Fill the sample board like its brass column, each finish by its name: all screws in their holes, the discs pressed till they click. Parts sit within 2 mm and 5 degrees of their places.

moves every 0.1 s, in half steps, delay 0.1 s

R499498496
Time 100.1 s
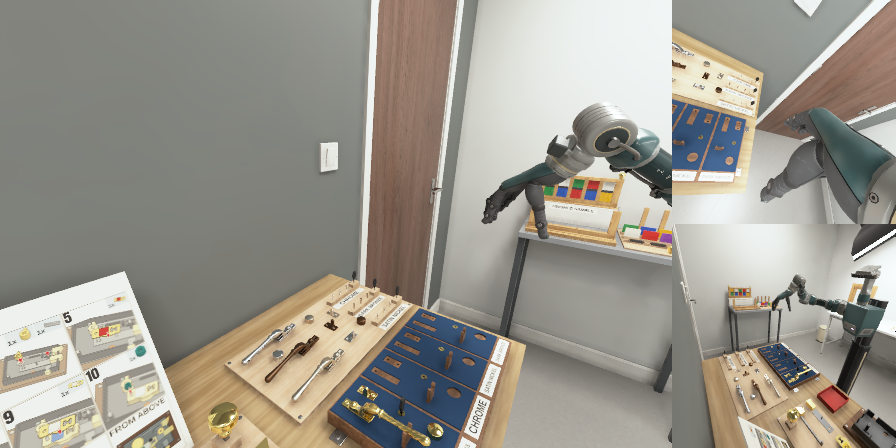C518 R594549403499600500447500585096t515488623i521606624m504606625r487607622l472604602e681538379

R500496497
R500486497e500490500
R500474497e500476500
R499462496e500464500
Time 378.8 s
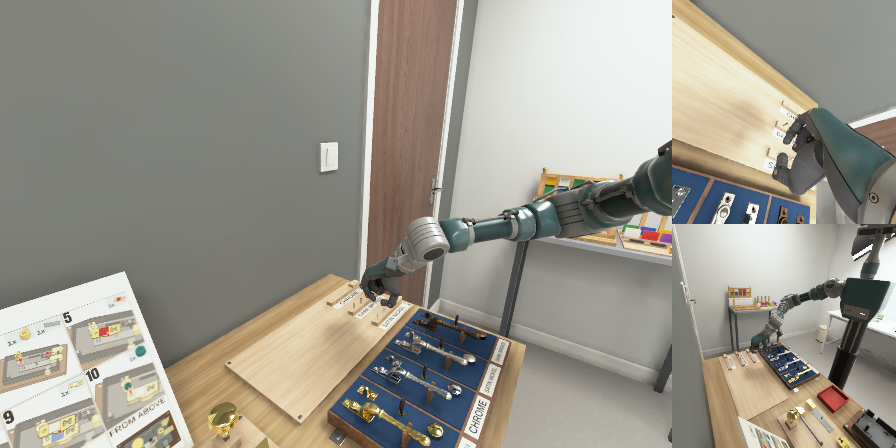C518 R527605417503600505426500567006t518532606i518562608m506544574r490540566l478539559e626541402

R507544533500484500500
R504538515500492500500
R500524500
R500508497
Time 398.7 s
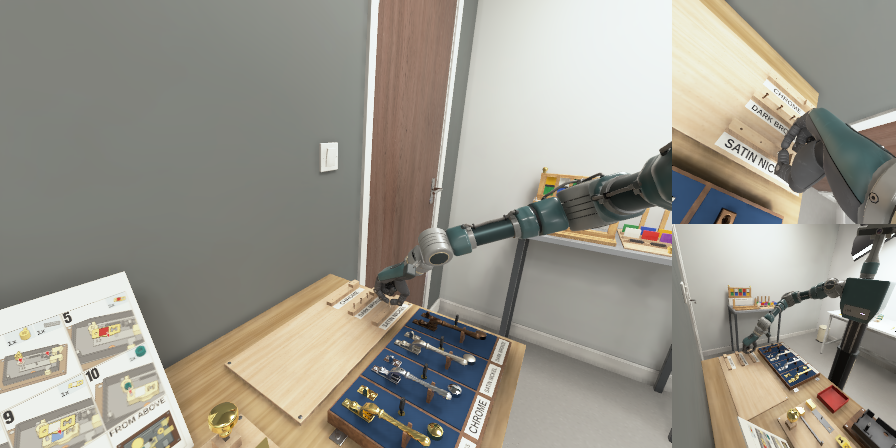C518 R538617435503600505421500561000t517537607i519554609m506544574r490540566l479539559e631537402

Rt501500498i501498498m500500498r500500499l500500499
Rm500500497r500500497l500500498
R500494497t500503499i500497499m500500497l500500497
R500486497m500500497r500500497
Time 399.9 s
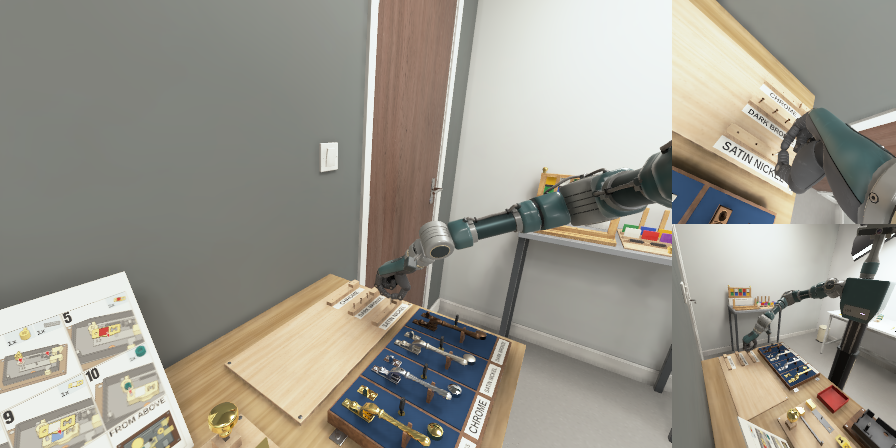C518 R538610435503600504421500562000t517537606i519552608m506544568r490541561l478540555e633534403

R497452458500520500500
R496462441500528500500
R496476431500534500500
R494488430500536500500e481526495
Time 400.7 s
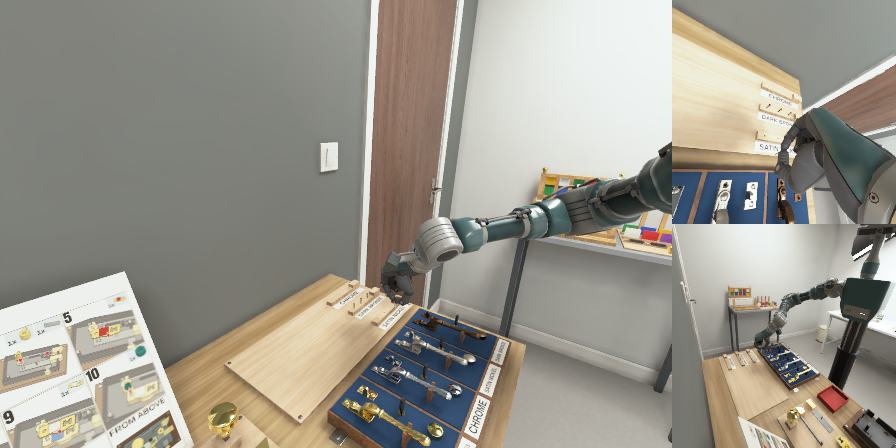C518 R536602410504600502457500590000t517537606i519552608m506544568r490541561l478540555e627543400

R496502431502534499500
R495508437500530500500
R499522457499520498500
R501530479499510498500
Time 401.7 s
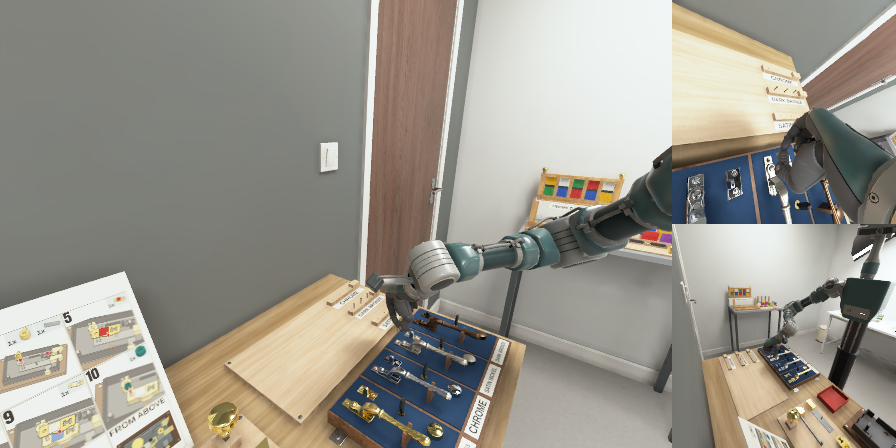C518 R535607397505600501478500598000t517537606i519552608m506544568r490541561l478540555e619555394

R509516482509500508500
R507518484506500508500
R503512495
R500512497
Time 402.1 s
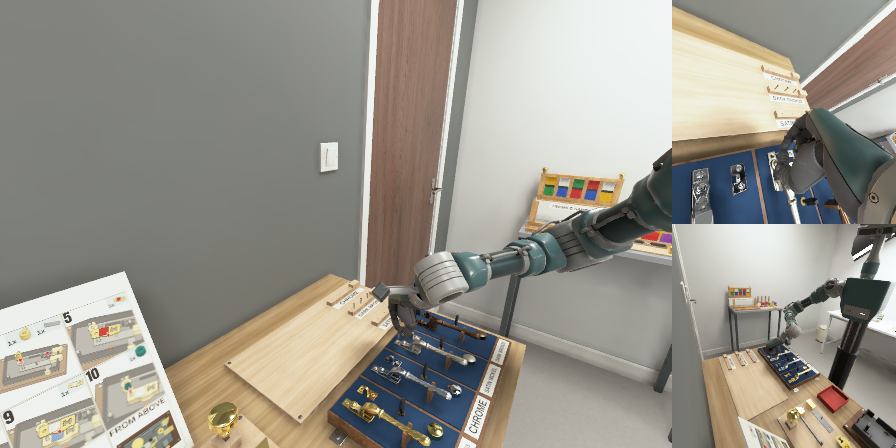C518 R536610395500600505478495597000t517537606i519552608m506544568r490541561l478540555e621557393

R499510498
R500510497
R502510499
R500512497
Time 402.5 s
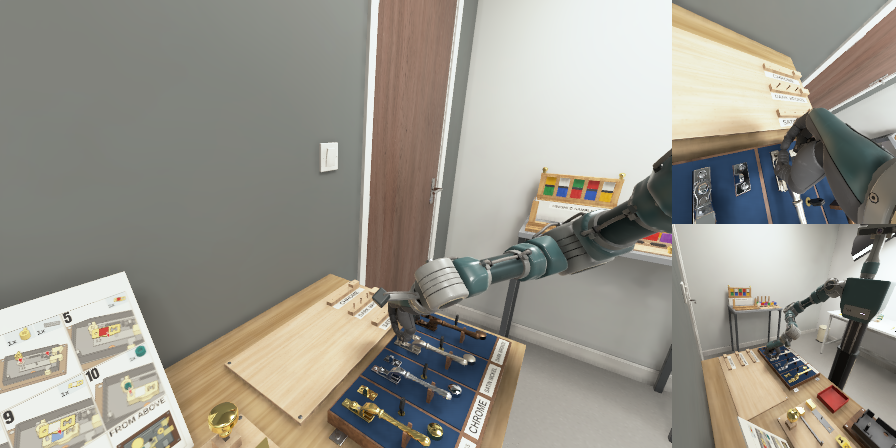C518 R536613395500600506478495597000t517537606i519552608m506544568r490541561l478540555e621558392

R500510497t500502499i500498499
R500506497t500501500i500499500
Rt500499500i500501500
Rt500498500i500502500
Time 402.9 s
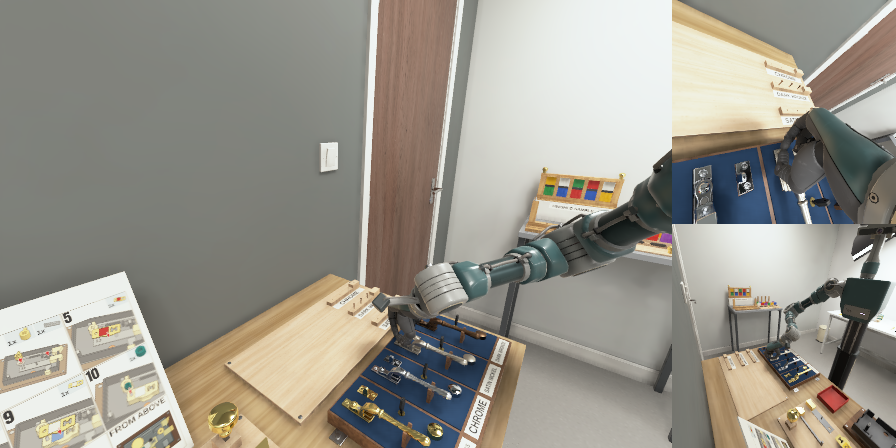C518 R536615395500600505478495597000t517537606i519552608m506544568r490541561l478540555e621558392

Rt500497500i500503500
Rt500495500i499507500m500500502r500500502l500500501
Rt500498500m500499503l500499502
Rt501500500m500499503r500499503l501499503
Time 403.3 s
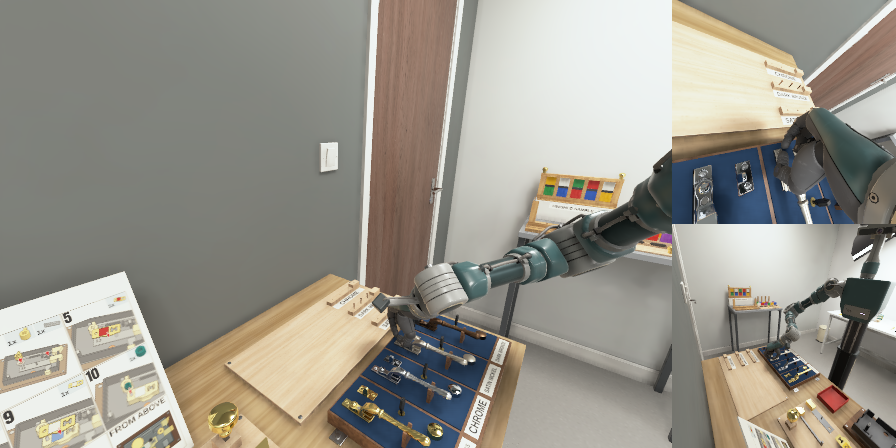C518 R536615395500600505478495597003t517533606i519557608m506544569r490541562l478540556e621558392

Rt500501500m500500502r500500502
Rt500501500m500500502r500500502l500500502
Rm500500502r500500502
Rm500501502l500500501
hold
R500496497t500497500i500502500
R500484497e498490510
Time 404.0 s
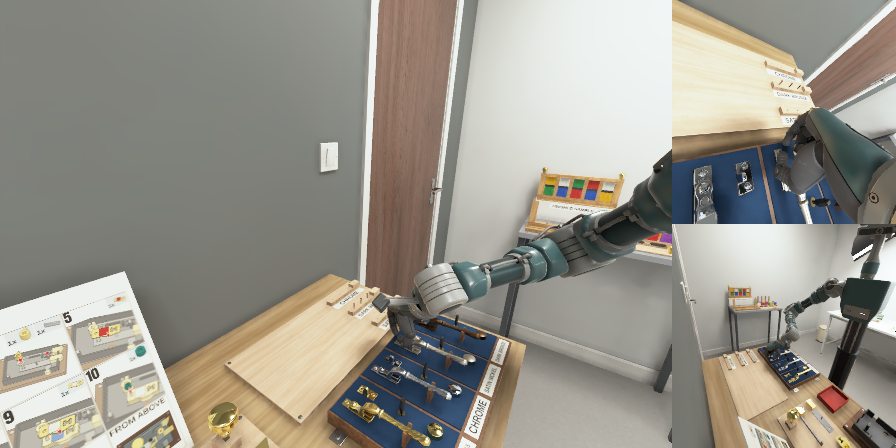C518 R536615395500600505478495597003t518534606i518560608m506544574r490540566l479539559e621558392

R500468500t500498500
R495452509500494500500
R486446521499486498500
R475454542499476498500
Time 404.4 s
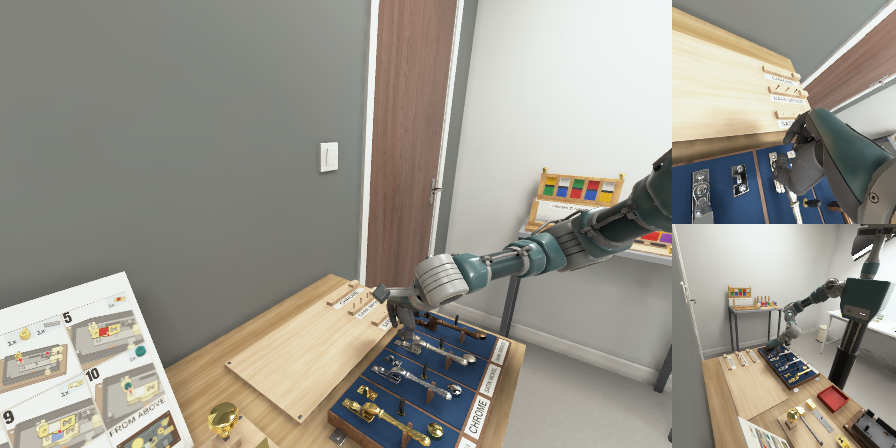C518 R535607397500600505476495597006t517532606i518562608m506544574r490540566l479539559e621554395

R464470558499468498500
R459484567499464498500
R459494567500464497500
R459498567500464497500
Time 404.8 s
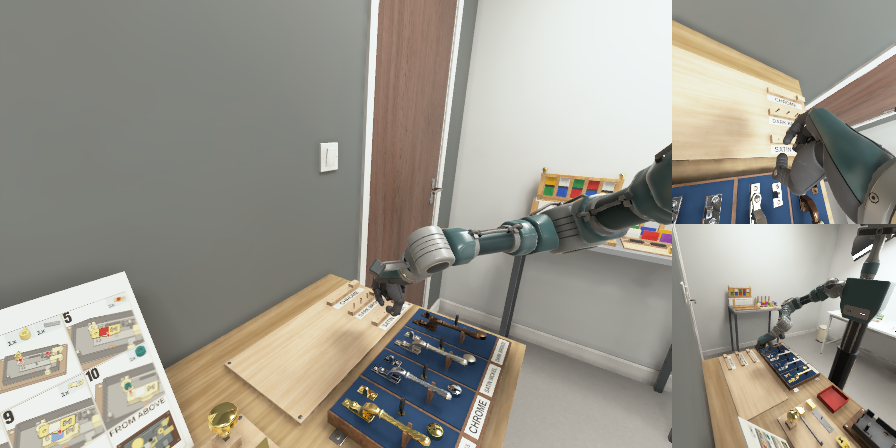C518 R527602409501600504454497589006t517532606i518562608m506544574r490540566l479539559e621547400

R458500565499464498500
R459504567499464498500
R461512566500464497500
R464526558500468497500e471494506
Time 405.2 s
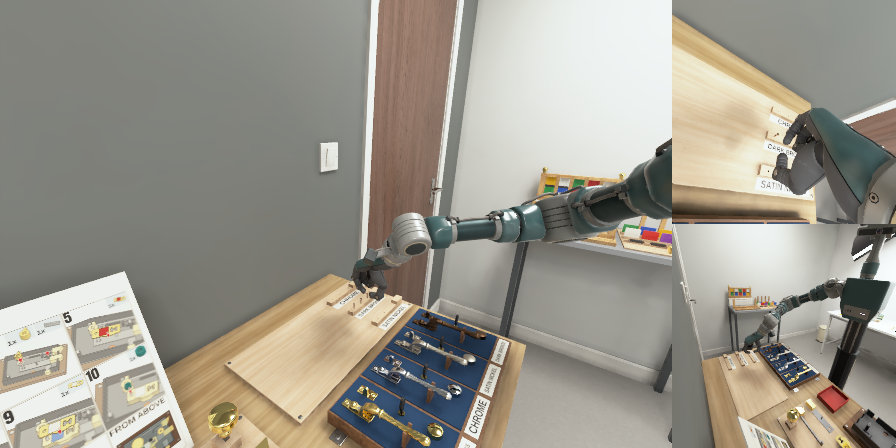C518 R519603424502600504432499574006t517532606i518562608m506544574r490540566l479539559e617544402

R470538545500472500500
R480544526500482500500
R493542511
R499524498501498502500
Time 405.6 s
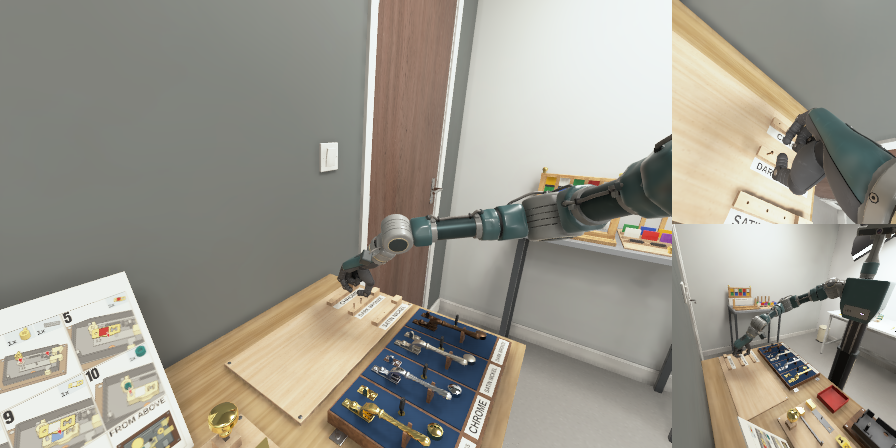C518 R513611433503600504421500561006t517532606i518562608m506544574r490540566l479539559e611546401

R502508496
hold
hold
R500510497
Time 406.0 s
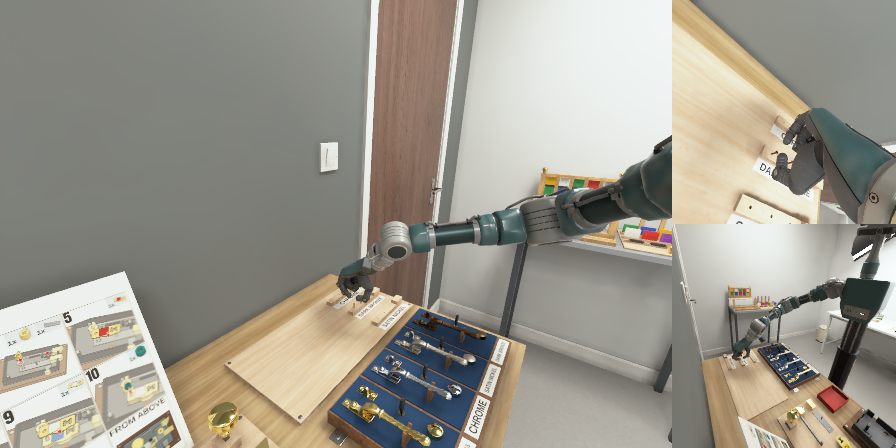C518 R513613433502600504421499561006t517532606i518562608m506544574r490540566l479539559e612546401

R500520497
R500522497
R500516497
hold
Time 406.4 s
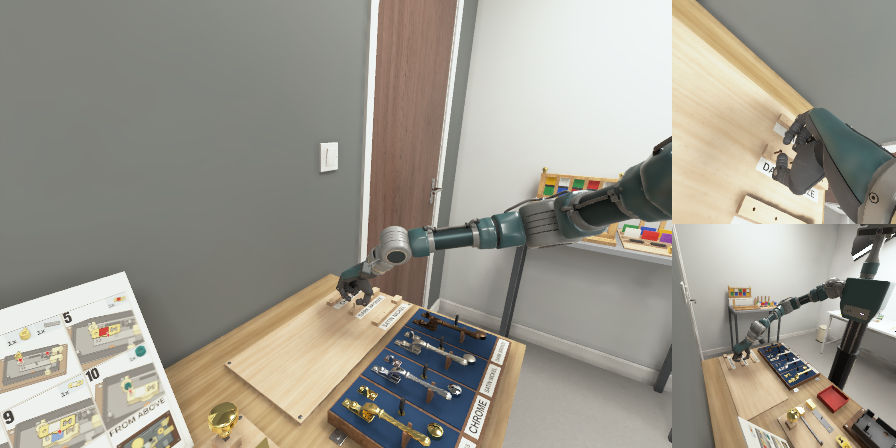C518 R513617433502600504421499561006t517532606i518562608m506544574r490540566l479539559e611548400

hold
hold
Rt500505500i500494500
hold
Ri501494500
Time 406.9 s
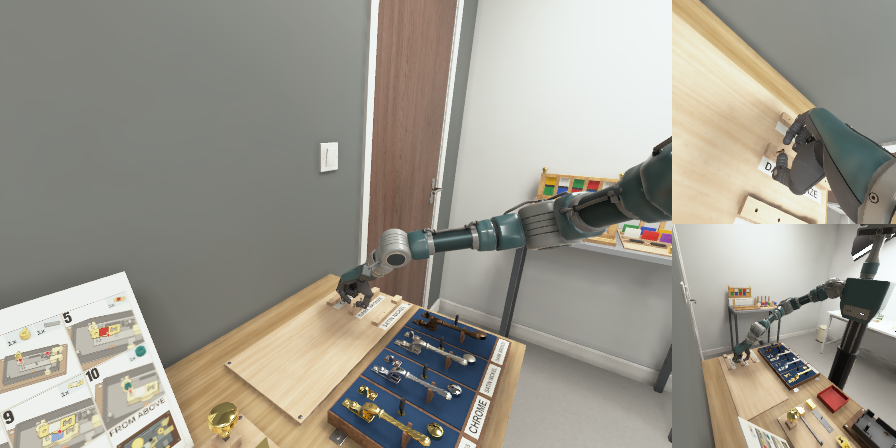C518 R513617433502600504421499561003t517534606i518559609m506544574r490540566l479539559e611548400

Rt500502500i501494499
Ri501494499
Rt500501500
Rt500499499i500499499
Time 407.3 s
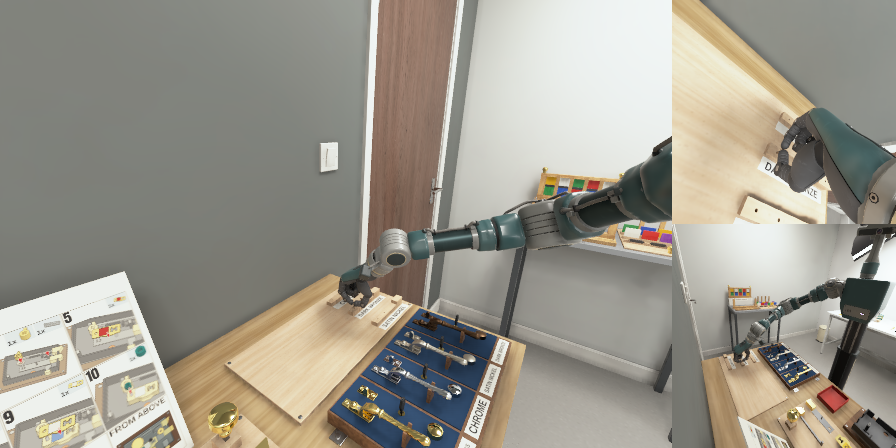C518 R513617433502600504421499561000t517537607i519553608m506544574r490540566l479539559e611548400

Rt500500499i500499499m500500498r500500498l500500498
R502496499m500500497r500500497
R500490497t500503499i500497499m500500497l500500497
R500486497m500500497r500500497
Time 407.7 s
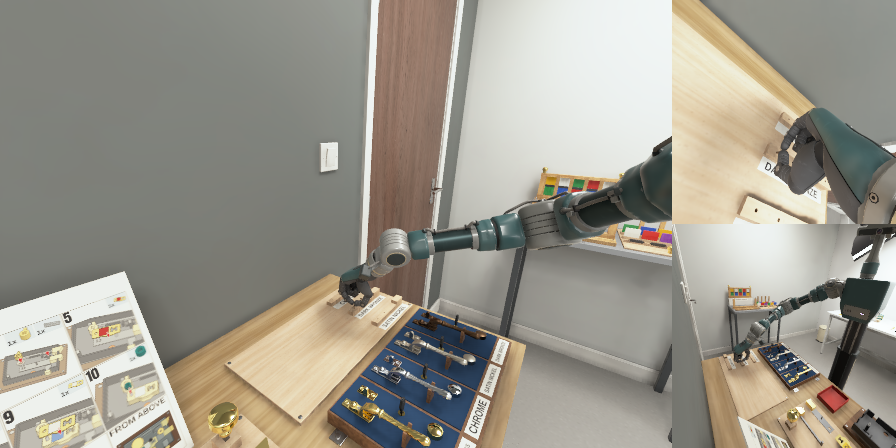C518 R513617433502600504421499561000t517536606i519552608m507544572r490540564l479539558e611548400

Rm500500497l500501498
Rr499501498
Rt501502499
hold
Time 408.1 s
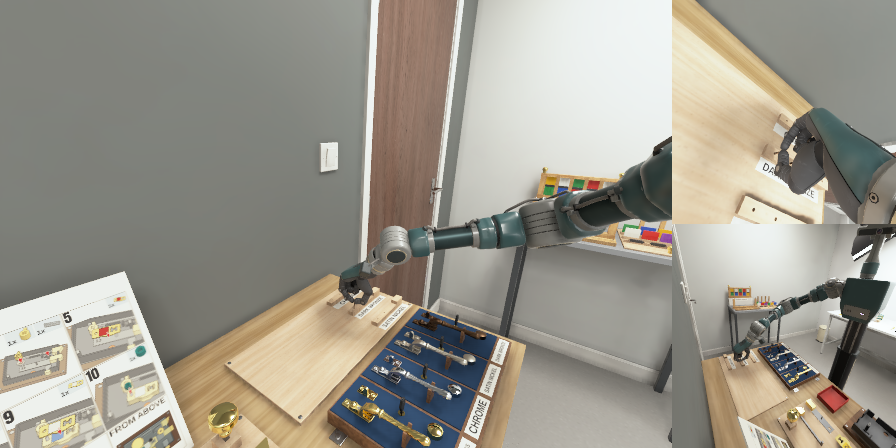C518 R513616433502600504421499561000t517536606i519552608m507544569r490541561l478540555e611548400

hold
hold
hold
hold
R502484496
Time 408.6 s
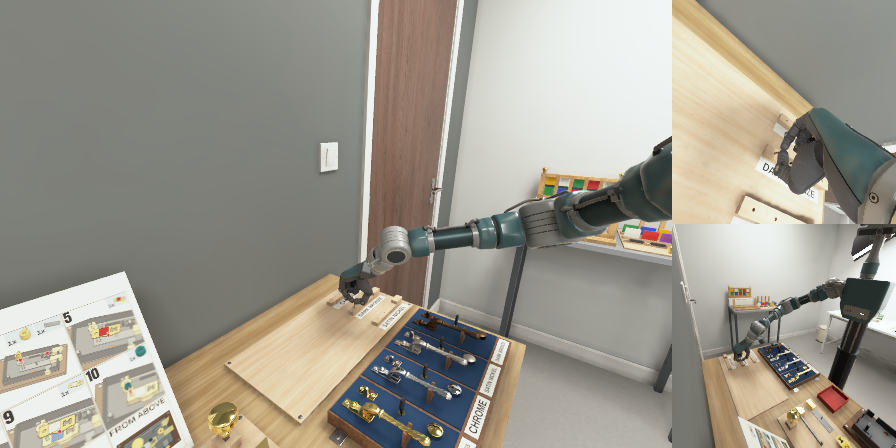C518 R513616433502600504421499561000t518536606i519551608m507544569r490541561l478540555e611548400

R505468496
R513452494502504499500
R524446488500508500500
R550450479500516500500
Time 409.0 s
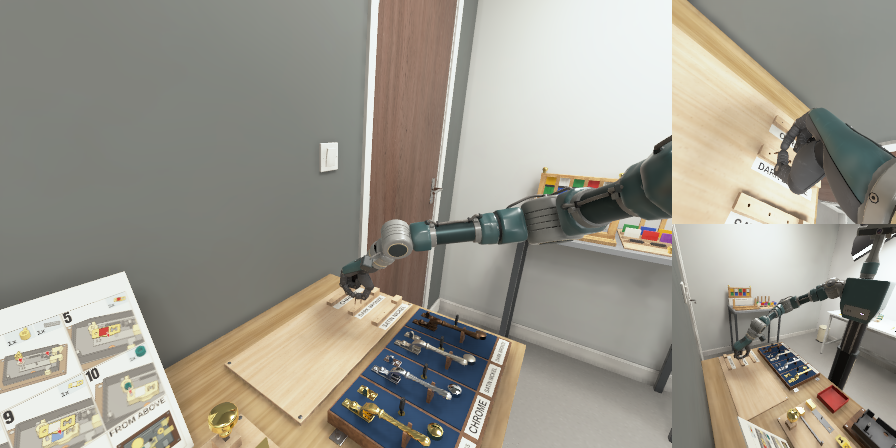C518 R515609433503600505422499563000t518536606i519551608m507544569r490541561l478540555e615544402

R576462469499526498500
R593478465499532498500
R599492463500532500500e569456503
R600498462500534500500e564450502
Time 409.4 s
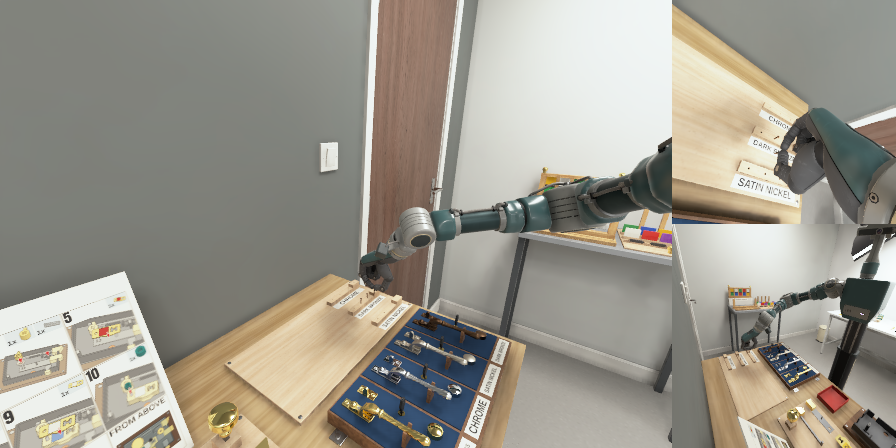C518 R531602427503600504435499576000t518536606i519551608m507544569r490541561l478540555e629536403

R599500460499534498500
R598500461499534498500
R596500463499532498500
R587502468499530498500
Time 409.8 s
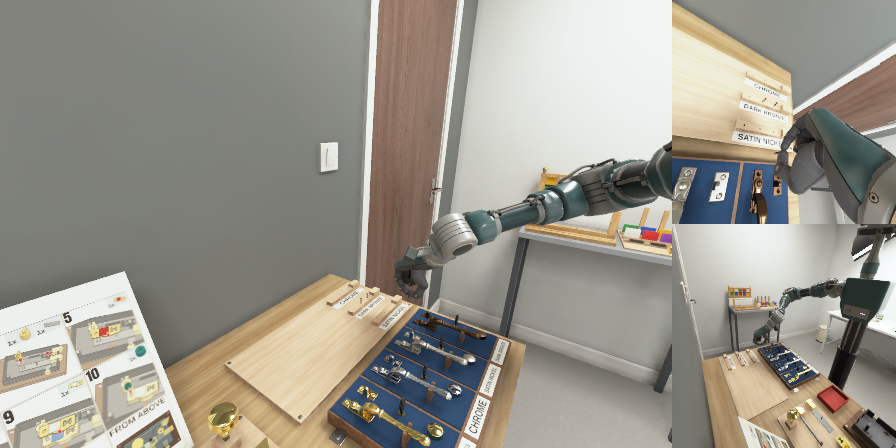C518 R551602419504600503455499589000t518536606i519551608m507544569r490541561l478540555e641525403

R574508473499524498500
R547522482500516500500
R522532489500508500500
R506524495
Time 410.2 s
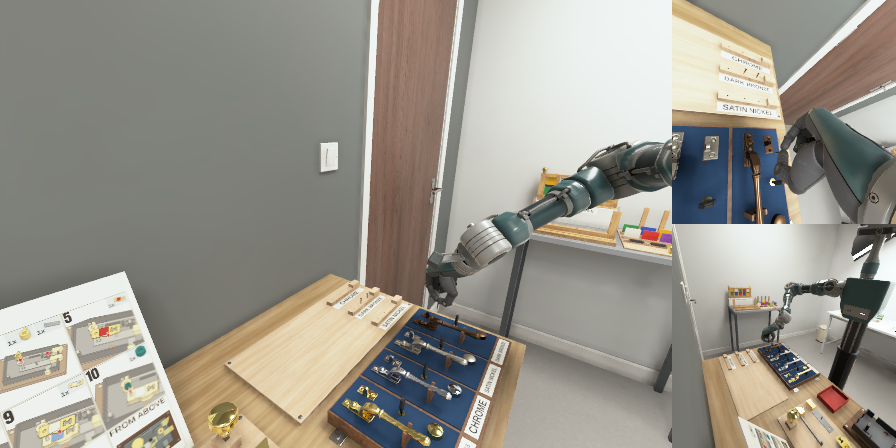C518 R564605414504600502469499595000t518536606i519551608m507544569r490541561l478540555e644521402

hold
hold
hold
R496504508503500497500
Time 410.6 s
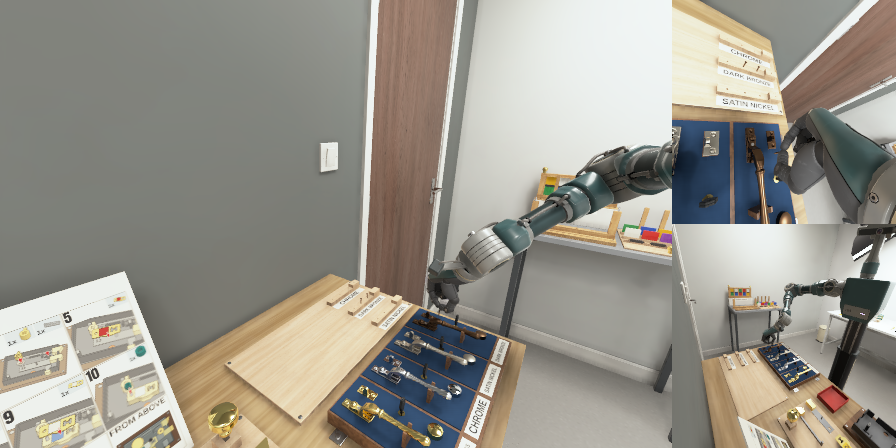C518 R565607414504600502470500595000t518536606i519551608m507544569r490541561l478540555e644522402

R491508520503500495500
R491514523503500495500
R494514518
R498514507
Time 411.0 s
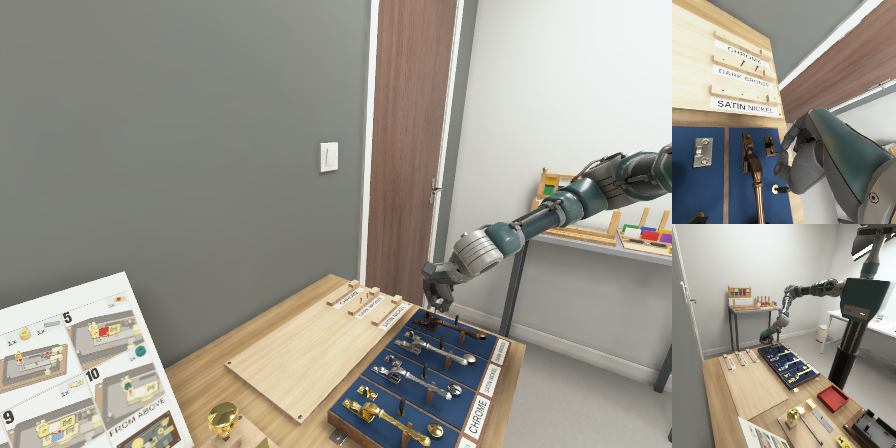C518 R563610419508600504470499595000t518536606i519551608m507544569r490541561l478540555e642526402

R500510500
R500510497
R500510497
R500512497
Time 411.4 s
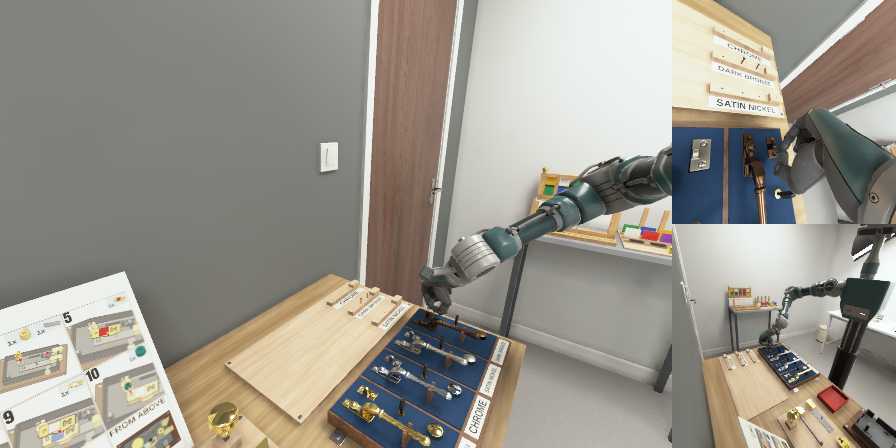C518 R563612420507600504470499595000t518536606i519551608m507544569r490541561l478540555e642528402

R500512497
R502510499
R502508499t499501500i500498499
R500506497t500501500i500499500
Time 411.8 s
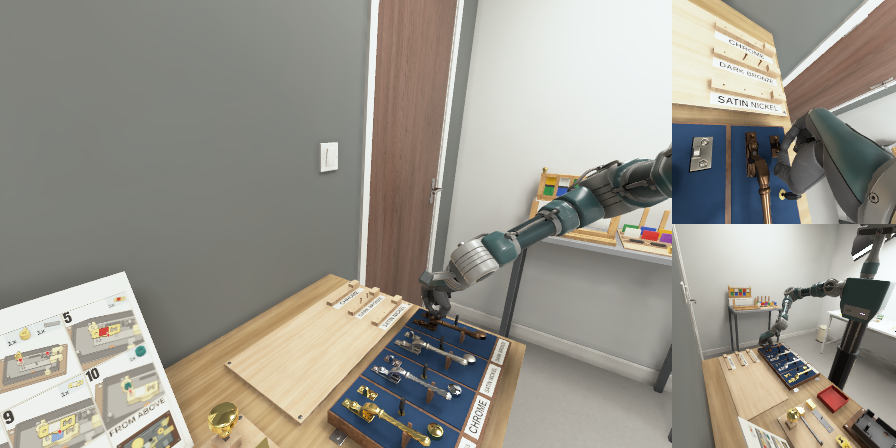C518 R563615420507600504470499595000t518536606i519551608m507544569r490541561l478540555e641529401

Rt500499500i500501500
Ri500502500
Rt500497500i499503500
Rt500495500i499508500m500500502r500500502l500500501
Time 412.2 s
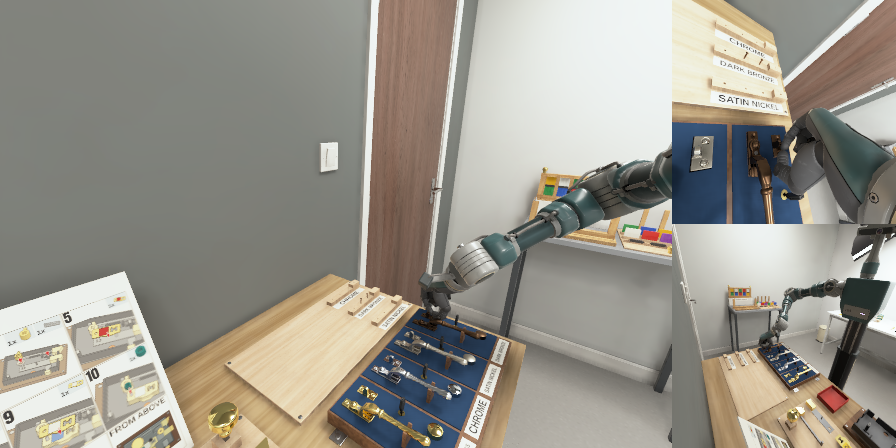C518 R563616420507600504470499595000t518535606i519553608m507544569r490541561l478540555e641530401

Rt500497500l501499502
Rt500501500m500500502l501499503
Rm500500502r500500502
Rm500500502r500500502l500500502
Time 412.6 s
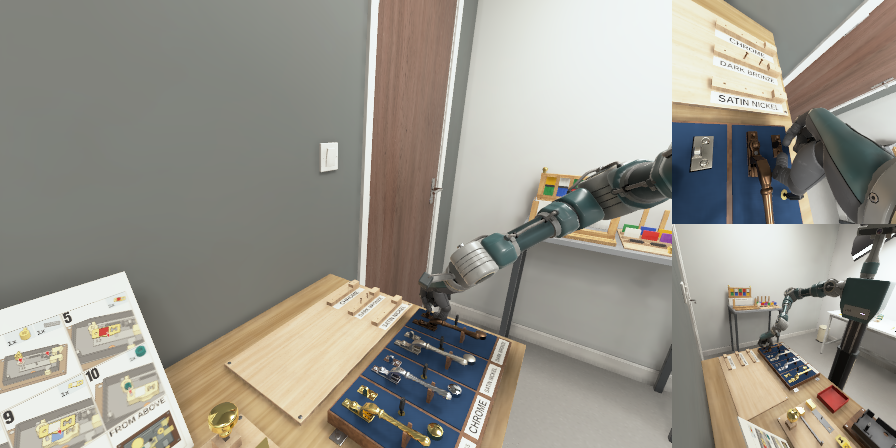C518 R563615420507600504470499595003t518534606i518560608m507544571r490541564l479539558e641530401

Rm499500502r500500502
Rm499500502r500500502
hold
R500496497t500497500i500502500
R500484497m500500501
R499468498t500498500
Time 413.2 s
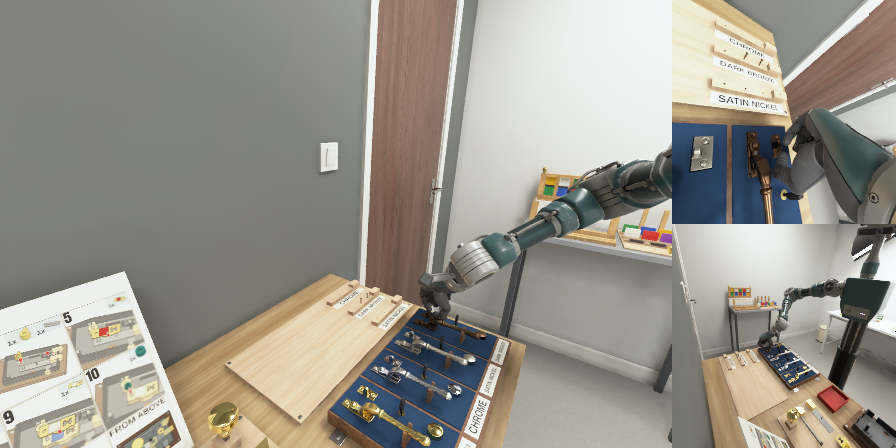C518 R563614420507600504470499595006t518532606i518562608m506544574r490541566l478539559e641529401

R491452502502496499500
R479446506500492500500
R456454518498482501500
R432464530498472501500
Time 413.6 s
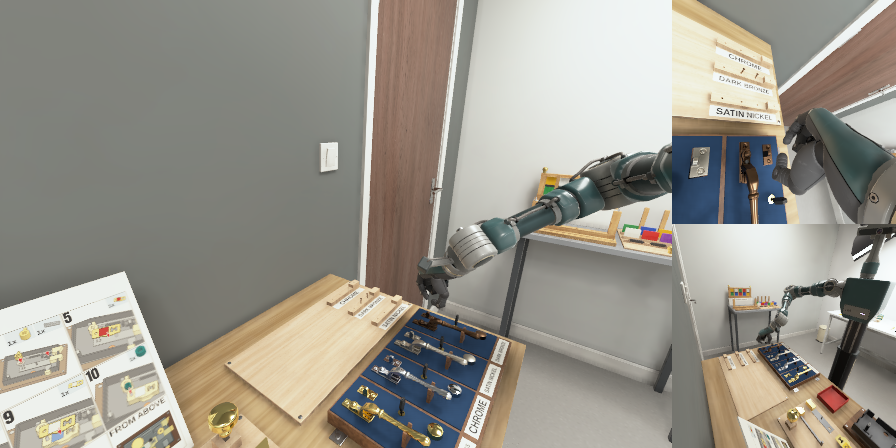C518 R558604422507600504464499593006t518532606i518562608m506544574r490541566l478539559e641525403

R417480534498468501500
R411492537500466503500
R410498538500464503500e451536504
R412500538500464503500
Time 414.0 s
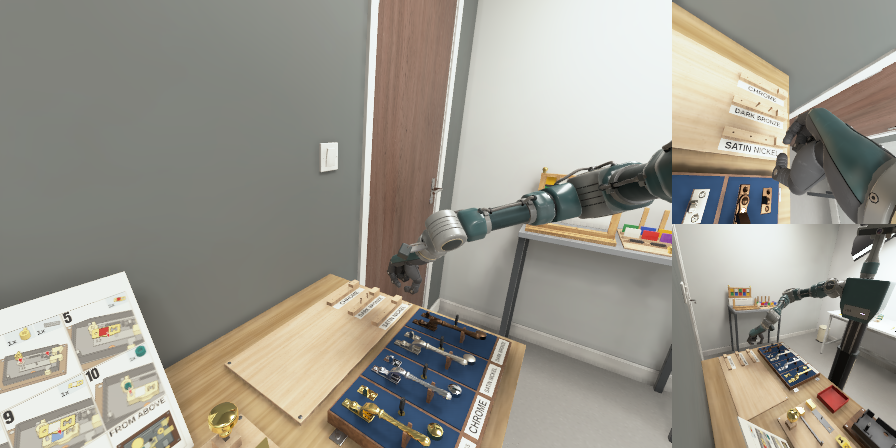C518 R540602430505600504442500581006t518532606i518562608m506544574r490541566l478539559e633533403

R412504538500464503500
R417514534498466501500
R430526529500472500500
R450538521501480502500
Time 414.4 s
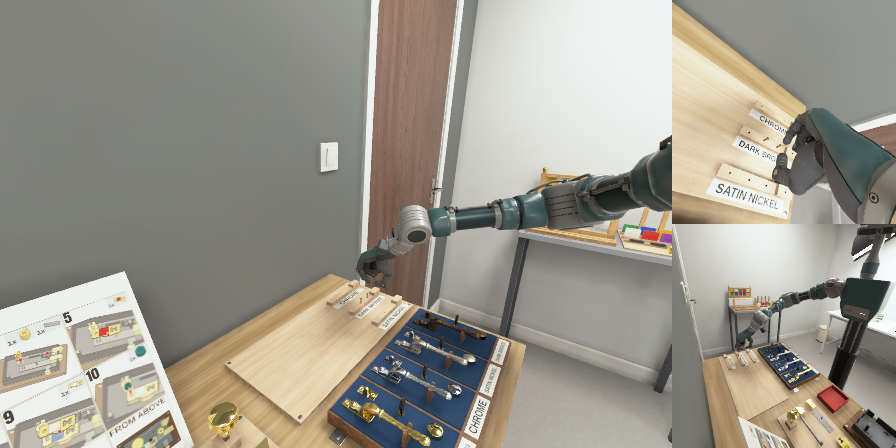C518 R522605438504600504424500565006t518532606i518562608m506544574r490541566l478539559e619540403

R472544510501488502500
R490538503
R499522498
R502508496
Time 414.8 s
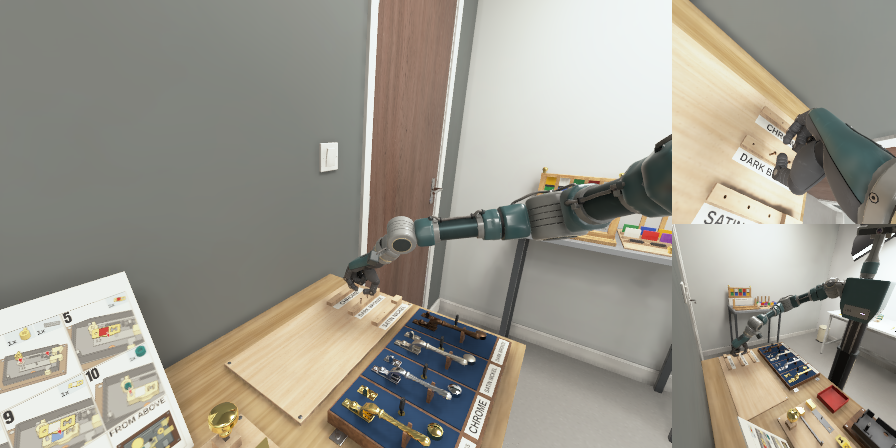C518 R518613440503600505421500561006t518532606i518562608m506544574r490541566l478539559e614544402

R503500497500500500500
hold
hold
R500510497
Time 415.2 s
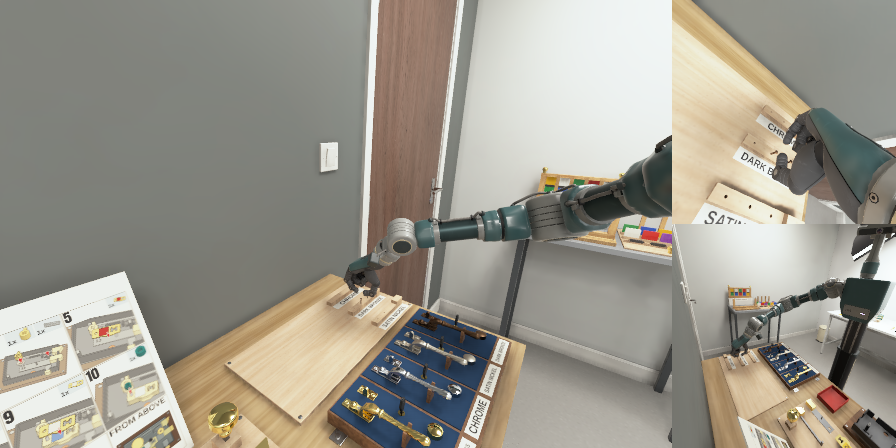C518 R518613440503600504421500561006t518532606i518562608m506544574r490541566l478539559e615544402

R500518497
R501522494
R502516496
R502510496
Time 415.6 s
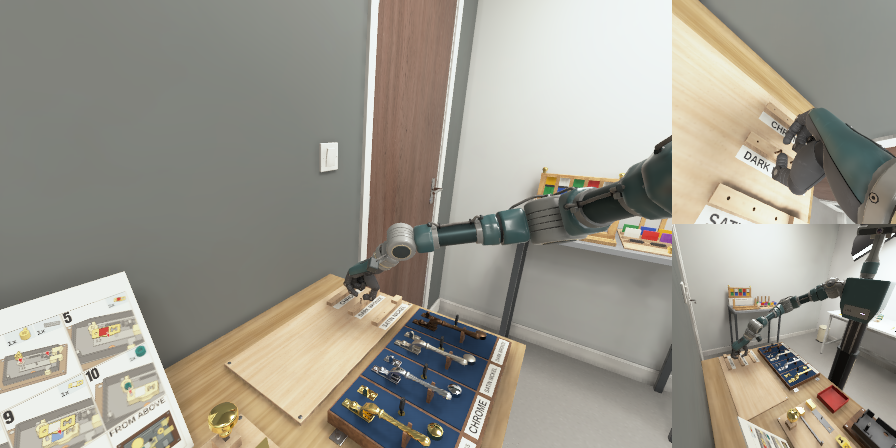C518 R518617440503600504421500561006t518532606i518562608m506544574r490541566l478539559e614546401

hold
R500498497
Rt500503500i500497500
Rt500505500i500495500
Ri500495500
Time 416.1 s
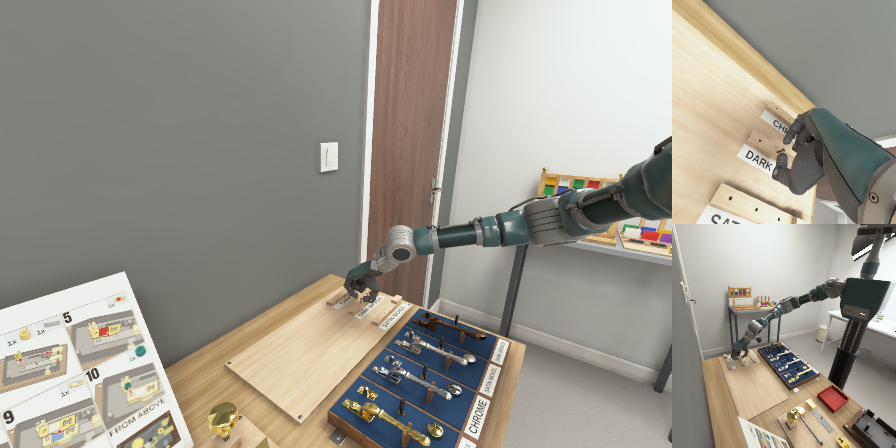C518 R518617440503600504421500561004t518533606i518561608m506544574r490541566l478539559e613547401

Ri501494500
Ri501494500
Rt500501500i501494499
Rt500502500
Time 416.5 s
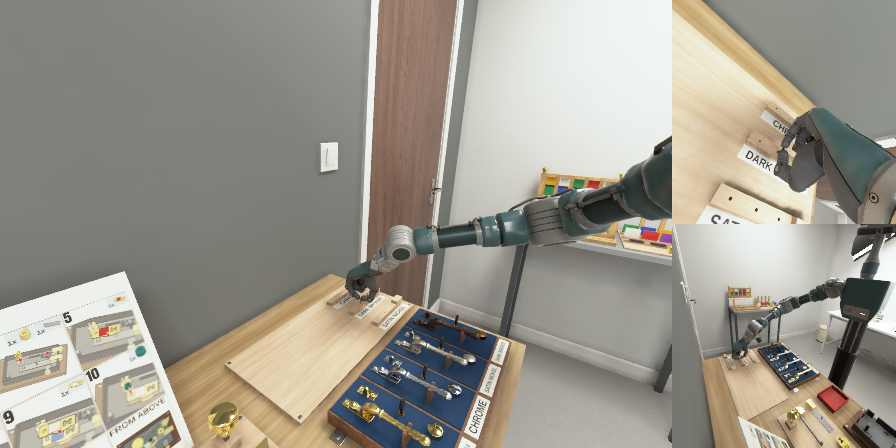C518 R518617440503600504421500561000t518537606i519554609m506544574r490541566l478539559e613547401

Rt500500499i500498499
Rm500500497r500500498l501500498
R500492497t500502498i500497498r500500497
R500486497t500502499m500500497l501500497
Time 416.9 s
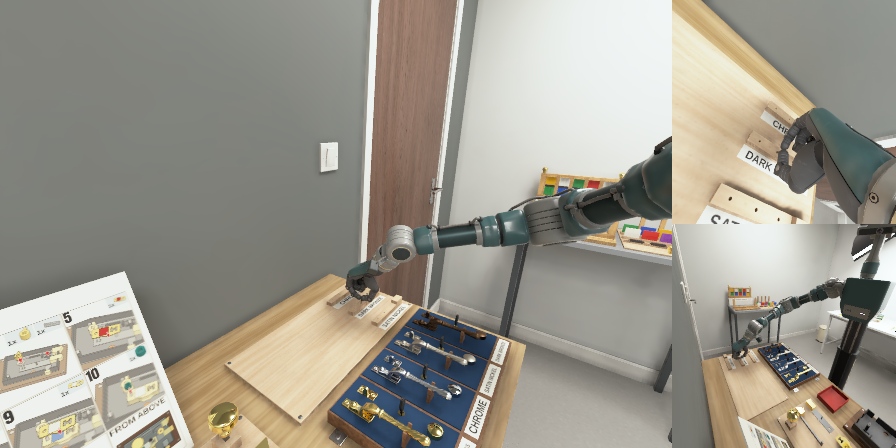C518 R518617440503600504421500561000t518536606i519552608m506544572r490541565l479539558e613546401

Rm500500497r500500497
Rl500501498
R502498496
Rm500500499r500501499
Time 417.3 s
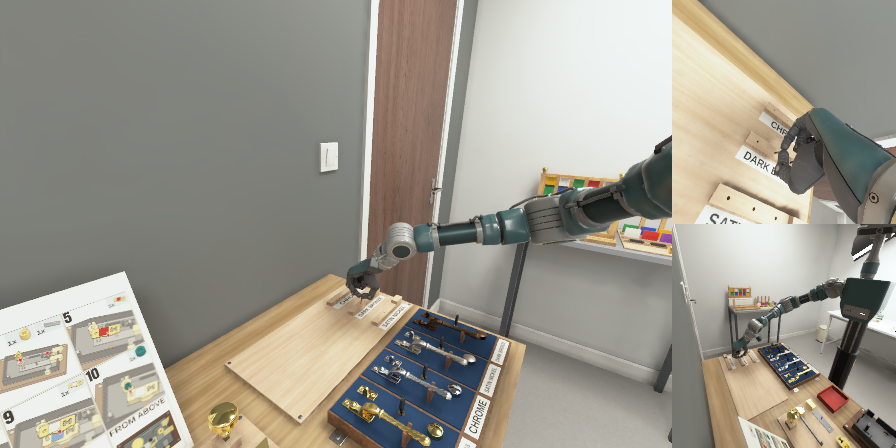C518 R518616440503600504421500561000t517536606i519552608m506544569r490541562l479540556e614546401

R500496497
R500484497
R503470497
R511454494500496500500
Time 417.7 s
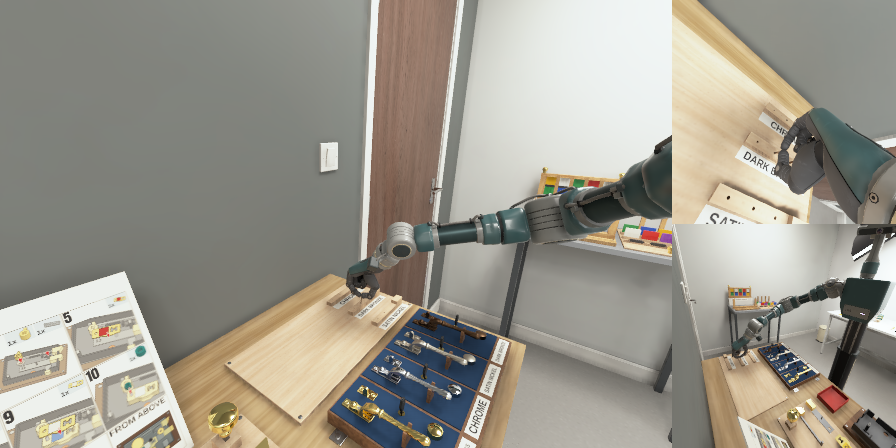C518 R518614440503600504421500561000t517536606i519552608m506544568r490541561l479540555e615545401

R524446488500488500500
R546450480500478500500
R565462475500470500500
R577476471500466500500
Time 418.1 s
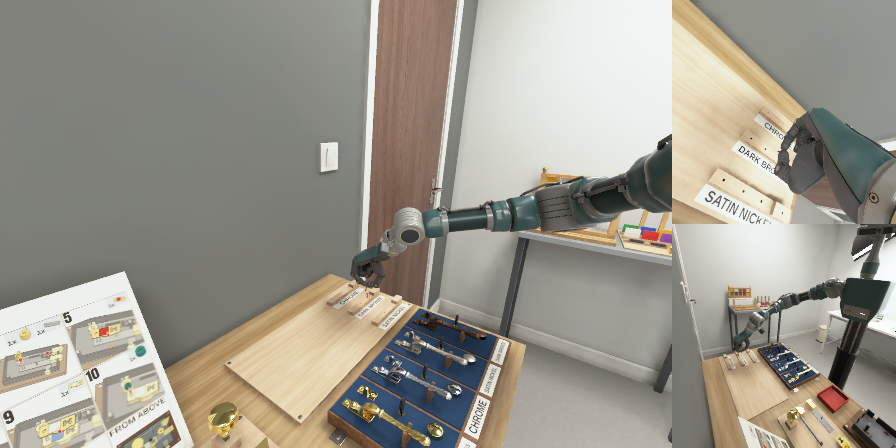C518 R525604438503600505414500552000t517536606i519552607m506544568r490541561l479540555e626535404

R578488469498464501500
R577496468498464501500
R577500468500464500500
R579500467499462498500
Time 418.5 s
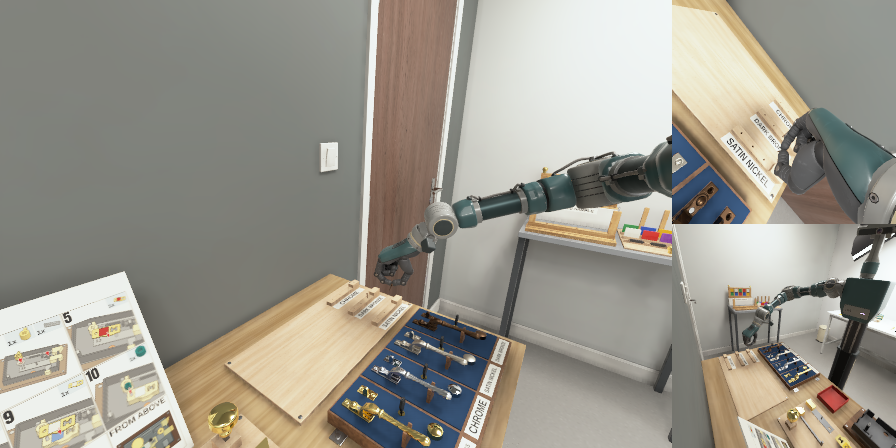C518 R541602432501600506404499528000t517536606i519552607m506544568r490541561l479540555e640521404

R580500468499464498500
R574502470500466500500
R565508472500470500500
R543520480500480500500
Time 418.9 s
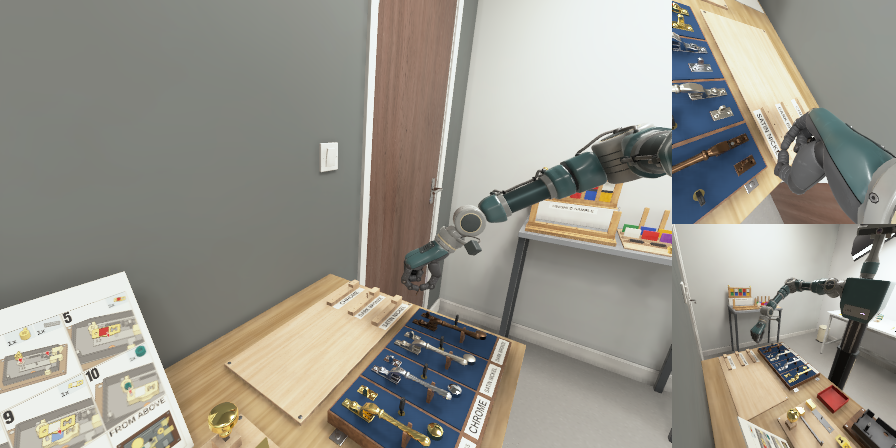C518 R557602426500600506400500503000t517536606i519552607m506544568r490541561l479540555e646508403

R520530489500490500500
R503522495
R499508496
hold
